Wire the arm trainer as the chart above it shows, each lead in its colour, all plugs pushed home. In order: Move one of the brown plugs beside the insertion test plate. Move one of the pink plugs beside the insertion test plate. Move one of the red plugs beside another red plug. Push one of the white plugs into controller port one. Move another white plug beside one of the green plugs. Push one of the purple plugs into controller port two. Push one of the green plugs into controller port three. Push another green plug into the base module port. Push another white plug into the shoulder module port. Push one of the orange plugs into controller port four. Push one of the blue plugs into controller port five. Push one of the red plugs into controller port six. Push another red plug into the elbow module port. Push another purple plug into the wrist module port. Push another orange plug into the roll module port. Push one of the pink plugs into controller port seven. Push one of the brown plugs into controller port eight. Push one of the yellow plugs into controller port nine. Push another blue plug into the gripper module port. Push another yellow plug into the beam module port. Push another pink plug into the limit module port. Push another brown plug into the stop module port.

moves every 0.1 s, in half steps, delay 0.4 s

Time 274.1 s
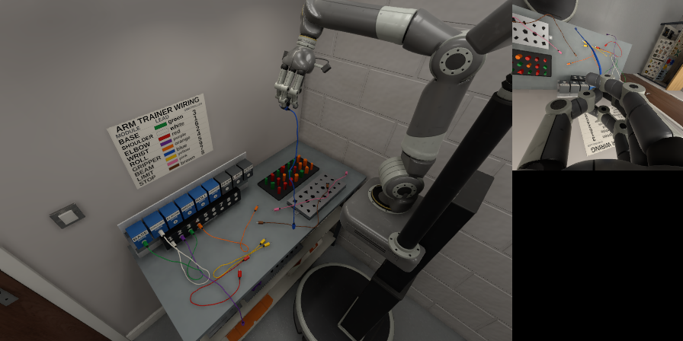C542 R525595445471592474447462424000t500497673i530489671m500516681r470489671e620547402

hold
hold
hold
hold
hold
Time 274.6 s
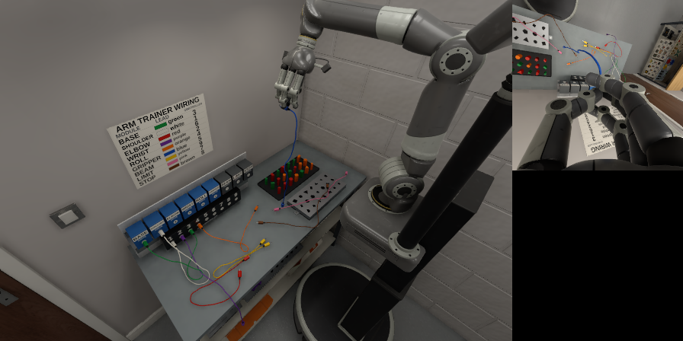C542 R525595445471592474447462424000t500497673i530489671m500516681r470489671e620547402

hold
hold
hold
hold
hold
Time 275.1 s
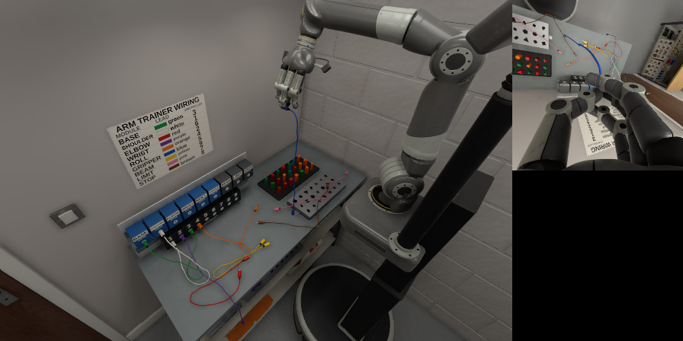C542 R525595445471592474447462424000t500497673i530489671m500516681r470489671e620547402

hold
hold
hold
hold
hold
